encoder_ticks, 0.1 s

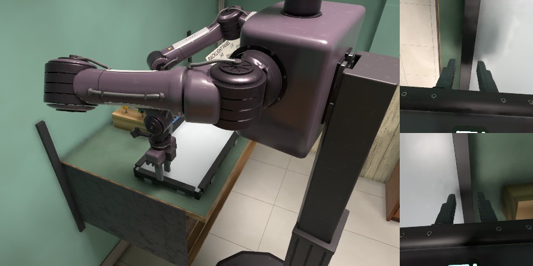R joints 83 14 -110 69 -67 0 47, 533 -75 67, 0 0 -100, 99 15 0, 35. L joints 92 29 -124 111 -58 -11 -2, 378 113 68, 1 0 -100, 15 -99 0, 35. Torso joints 868. Base. Camera -133 623 755, 47 -66 -59, -82 -57 -1
2988,2212,797,2836,1285,2051,2588,35,3089,2375,639,3306,1389,1927,2020,35,868,0,0,2048

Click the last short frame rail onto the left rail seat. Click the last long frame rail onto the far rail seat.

3027,2246,823,2897,1243,2057,2607,35,3138,2410,664,3365,1345,1955,2043,35,868,0,0,2048
